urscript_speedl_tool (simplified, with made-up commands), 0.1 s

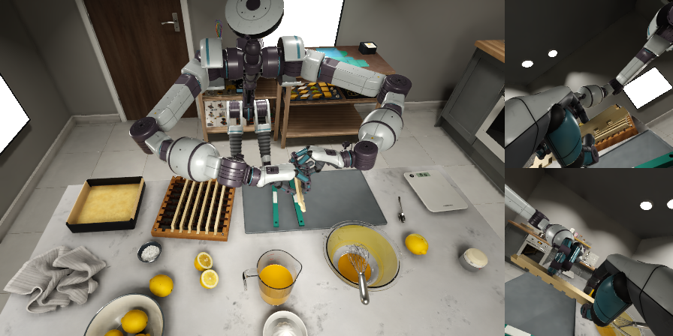R 160 736 658, 58 81 5, 81 -58 -1, 20, tips 21 38 153, 30 78 154, 6 78 154. L 164 744 757, -71 70 -7, 70 71 8, 13, tips 24 -34 134, 26 -80 135, 8 -56 79. Base. Camera 913, 0 70 72, 100 0 0

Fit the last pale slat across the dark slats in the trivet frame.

right: speedl(in_tool([0.000, 0.000, 0.000, 0.00, 0.00, 0.00]), a=5)
right: rq_move(212)
right: set_thumb([0.000, 0.000, 0.000])
right: set_index([0.000, 0.000, 0.000])
right: set_middle([0.000, 0.000, 0.000])
left: speedl(in_tool([0.000, 0.000, 0.000, 0.00, 0.00, 0.00]), a=5)
left: rq_move(255)
left: set_thumb([0.000, 0.000, 0.000])
left: set_index([0.000, 0.000, 0.000])
left: set_middle([0.000, 0.000, 0.000])
set_base([0.000, 0.000, 0.00])
